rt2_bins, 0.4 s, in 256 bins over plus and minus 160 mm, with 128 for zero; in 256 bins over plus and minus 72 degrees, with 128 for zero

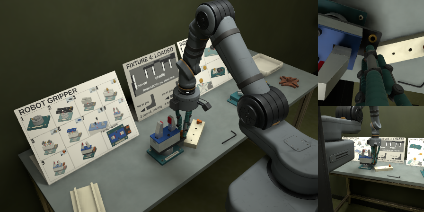R 541 -75 78, 1 2 -100, 86 -50 0, 17. Base. Camera -95 592 884, 61 -52 -59, -65 -76 -1

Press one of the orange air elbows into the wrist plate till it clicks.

0 128 132 127 128 128 128 238 128 128 128
